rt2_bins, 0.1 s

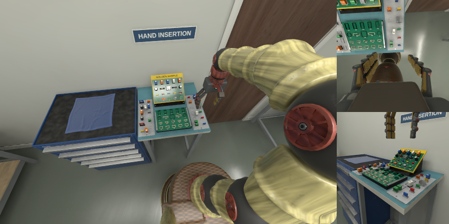R 455 -61 256, 0 -1 -100, 5 -100 1, 96. Camera 43 187 819, 55 -4 -83, -8 -100 0

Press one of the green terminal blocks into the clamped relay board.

0 128 130 110 128 128 128 147
